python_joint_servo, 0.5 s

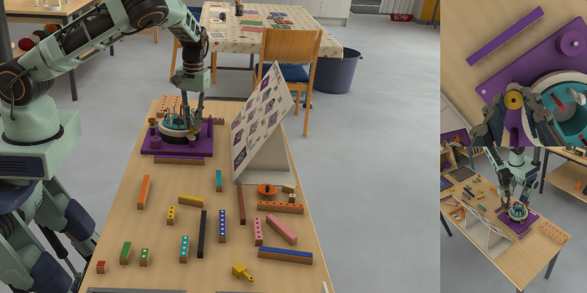R joints 11 55 67 105 -58 63 -172, 426 278 107, 0 0 -100, -94 34 0, 25. Torso joints 356. Base. Camera 497 -1003 686, 2 89 -46, 100 0 4
arm.servo_j([0.197, 0.953, 1.173, 1.828, -1.007, 1.104, -3.004])
arm.gripper.move(0.025)
torso.move(0.356)
base.move(0.000, 0.000, 0.000)

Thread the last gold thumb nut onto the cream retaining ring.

arm.servo_j([0.191, 0.968, 1.157, 1.832, -1.020, 1.087, -3.000])
arm.gripper.move(0.017)
